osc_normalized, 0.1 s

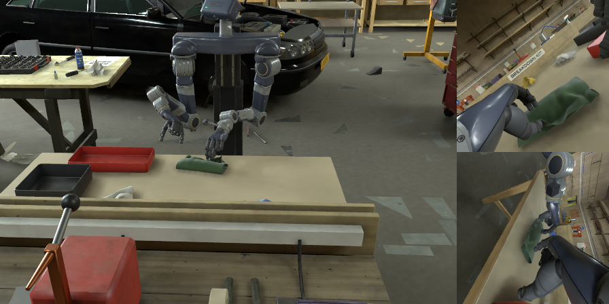R 377 -239 907, 55 -14 -82, 24 97 0, 58, tips 15 -3 124, 15 96 125, 6 43 74, -10 40 66, -22 39 60. L 467 -46 864, 50 -14 -85, -82 23 -52, 28, tips 15 -26 124, 24 -68 125, 6 -68 125, -10 -40 66, -21 -39 59. Base. Camera 2278 143 1744, -90 -6 -43, -6 100 -1

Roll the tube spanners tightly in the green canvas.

[0.000, 0.000, 0.000, 0.000, 0.000, 0.000, -0.19, 0.000, 0.000, 0.000, 0.000, 0.000, 0.000, 0.000, 0.000, 0.000, 0.000, 0.000, 0.000, 0.000, 0.000, 0.000, -0.004, 0.003, -0.008, 0.017, 0.057, 0.001, 0.62, 0.000, -0.006, 0.000, 0.000, 0.000, 0.000, 0.000, 0.007, 0.000, 0.000, 0.000, 0.000, 0.000, 0.000, 0.000, 0.000, 0.000, 0.000]
